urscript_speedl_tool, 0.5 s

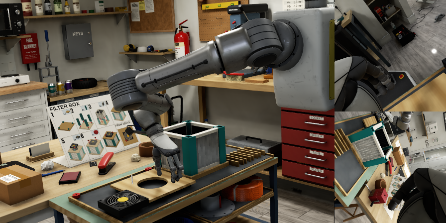R 421 275 2063, -40 82 41, -76 -5 -65, 25, tips 14 22 134, 16 80 135, 7 47 80, -11 43 71. L -40 533 1439, 0 100 0, -67 0 74, 72, tips 11 -7 134, 26 -95 136, 7 -95 136, -11 -43 71. Base. Camera 617, -1 21 98, 100 7 0

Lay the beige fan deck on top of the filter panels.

speedl(in_tool([0.000, 0.000, 0.000, 0.00, 0.00, 0.00]), a=5) # right
rq_move(193) # right
set_thumb([0.000, 0.000, 0.000]) # right
set_index([0.000, 0.000, 0.000]) # right
set_middle([0.000, 0.000, 0.000]) # right
set_ring([0.000, 0.000, 0.000]) # right
speedl(in_tool([0.000, 0.000, 0.073, 0.00, 0.01, -0.02]), a=5) # left
rq_move(80) # left
set_thumb([0.000, 0.000, 0.000]) # left
set_index([0.000, 0.000, 0.000]) # left
set_middle([0.000, 0.000, 0.000]) # left
set_ring([0.000, 0.000, 0.000]) # left
set_base([0.000, 0.000, 0.000])
